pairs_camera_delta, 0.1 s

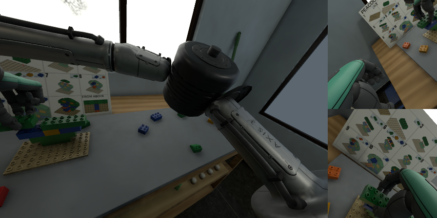R -354 24 270, -17 83 52, -43 -54 72, 26, tips 15 25 124, 25 65 125, 7 65 125, -10 43 56, -22 42 51. L -493 73 -49, -18 84 52, 36 54 -76, 53, tips 15 -13 125, 21 -81 125, 4 -81 126, -12 -82 122, -27 -84 109. Base. Head -28 12. Camera 343, 18 -83 -52

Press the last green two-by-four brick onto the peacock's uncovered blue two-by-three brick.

R: position x=+1 y=+1 z=+0 rotation rx=+0.1 ry=+0.0 rz=+0.0 grip=-15 thumb thumb_x=+4 thumb_y=+31 thumb_z=-11 index index_x=-3 index_y=-17 index_z=-6 middle middle_x=-1 middle_y=-15 middle_z=-6 ring ring_x=+0 ring_y=+0 ring_z=+0 little little_x=+0 little_y=+0 little_z=+0 | L: position x=+0 y=+0 z=+0 grip=+1 thumb thumb_x=+0 thumb_y=+0 thumb_z=+0 index index_x=+0 index_y=+0 index_z=+1 middle middle_x=+0 middle_y=+0 middle_z=+0 ring ring_x=+0 ring_y=+0 ring_z=+0 | base forward=+0 left=+0 turn_left=+0.0
